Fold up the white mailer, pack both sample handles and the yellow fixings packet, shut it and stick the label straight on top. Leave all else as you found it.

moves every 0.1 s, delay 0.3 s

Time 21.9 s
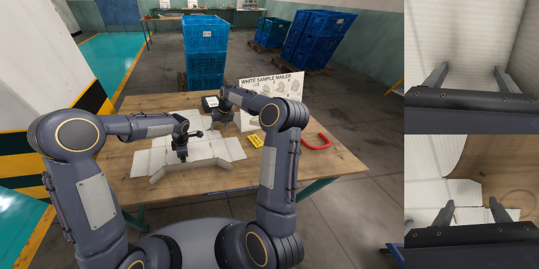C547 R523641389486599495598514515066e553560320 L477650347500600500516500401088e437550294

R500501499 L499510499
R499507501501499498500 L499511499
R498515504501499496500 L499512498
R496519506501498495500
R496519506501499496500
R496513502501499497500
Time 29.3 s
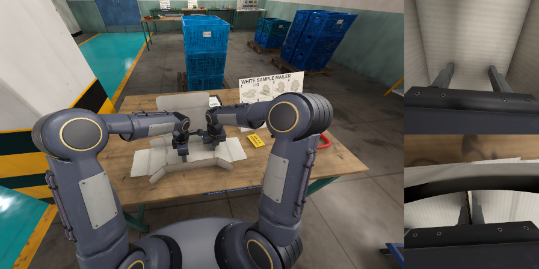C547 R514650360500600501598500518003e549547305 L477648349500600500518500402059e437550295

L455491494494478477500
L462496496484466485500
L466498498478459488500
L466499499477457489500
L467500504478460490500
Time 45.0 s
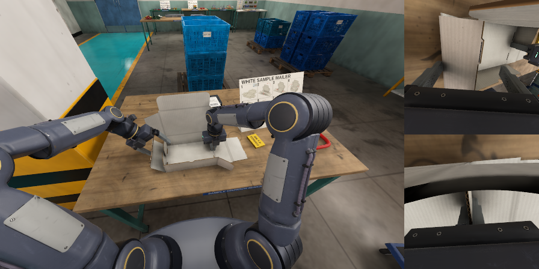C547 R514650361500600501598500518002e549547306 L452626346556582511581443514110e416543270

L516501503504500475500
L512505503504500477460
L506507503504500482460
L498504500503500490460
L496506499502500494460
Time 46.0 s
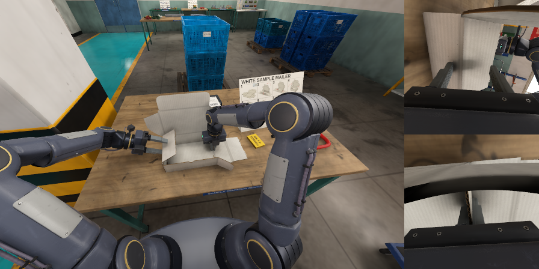C547 R514650360500600501598500518002e549547305 L457626346588545516544411507068e405551276

hold
hold
hold
hold
L503501501499500506500
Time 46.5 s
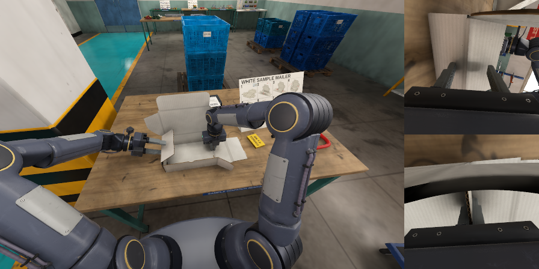C547 R514650360500600501598500518002e549547305 L455628346589542516542409507060e404553277

L504502502498500511500
L505502503497500514500
L505503503497500515500
L505503503498500515500
L504503502498500515500
L503504501499499515500
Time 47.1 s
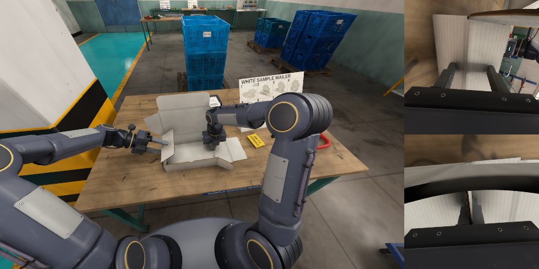C547 R514650361500600501598500518002e549547305 L456629347582556514555417510060e407550276

L504504500500499516500
L503504500501499516500
L503504500501500516496
L503504500501499517500
L503504500501499517500
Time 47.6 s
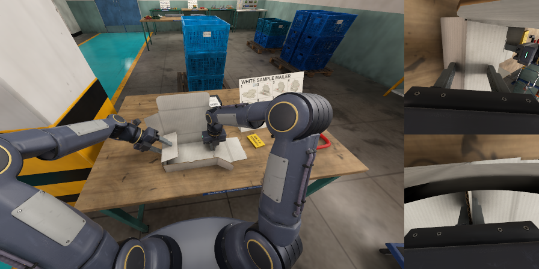C547 R514650361500600501598500518002e549547305 L458631348563576514575435512060e413546274

L502505501502499517500
L501507502503498516500
L501508503503498516500
L501508503503498517495
L501508503503497517500
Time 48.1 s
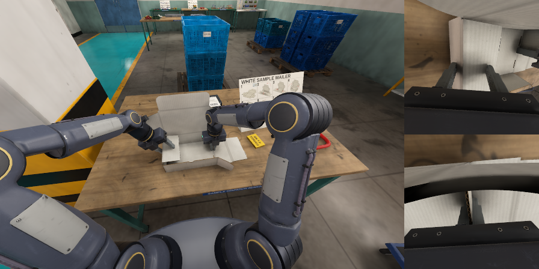C547 R514650361500600501598500518002e549547305 L459633348538591517591459512056e420542271

L502508503503497515500
L501510504504497514500
L500511505506498512490
L499512506507498511482
L501513507508498509490
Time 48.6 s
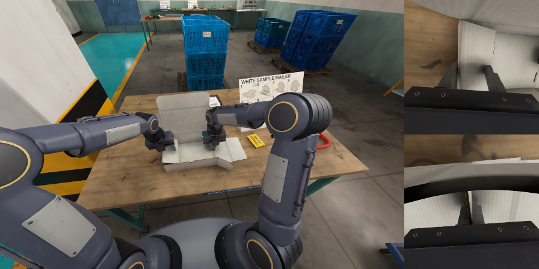C547 R514650361500600501598500518002e549547306 L459636349510597523598486515052e428540272

L500512509510499506490
L497510510513500502490
L496509509512500501490
L494507508509500501490
L495505506505500501490
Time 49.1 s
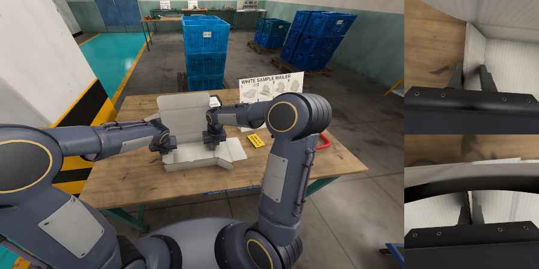C547 R514650361500600501598500518002e549548306 L456640352492593537598501517029e437539273

L496504505502499500490
L498503504501499500492
L499503503500499500493
L500502503501499501495
L501502503501499501495
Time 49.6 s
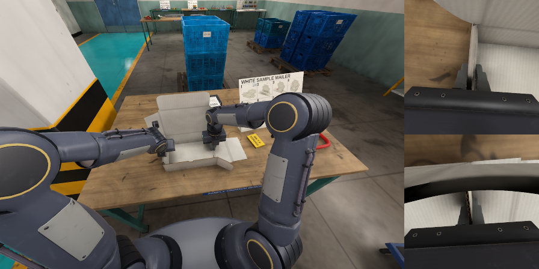C547 R514650361500600501598500517002e549547306 L453641353492588546599500517012e438538271

hold
hold
hold
R500510499499499500509 L501507503500499501509
R500506499 L501513503
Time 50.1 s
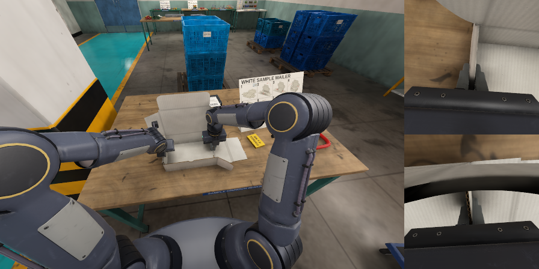C547 R514650361500600501598500517002e549547306 L453641353492588546599500516009e437538271

R500501500499500500500 L501518503500498502500
R499497501 L501523503e524504516
L501524503500498502509
R499497500500500500511 L499516500499498502500
L499515500500498502500
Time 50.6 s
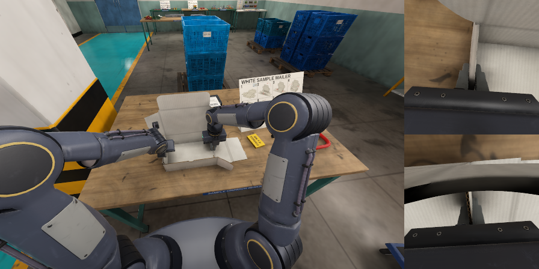C547 R514650361500600501599500517003e549547306 L454644353491588547599501517010e438538271

L498516500501498503500
hold
hold
hold
hold
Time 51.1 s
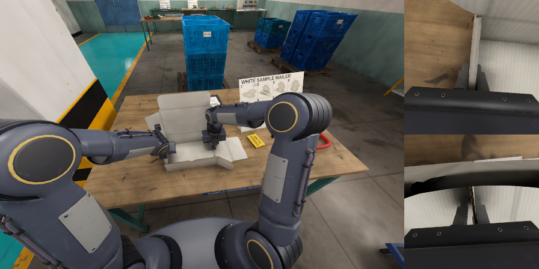C547 R514649361500600500599500517014e548547305 L454647353491590544598502518011e442539275

hold
hold
L498515502
L497517502
L496517502
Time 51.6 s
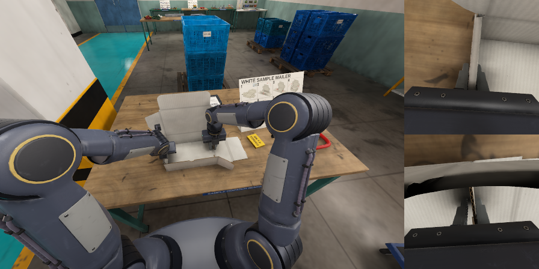C547 R514649361500600500599500517014e548547305 L454647353490590543598502518011e441539275

L496517502504499503509
hold
hold
hold
hold
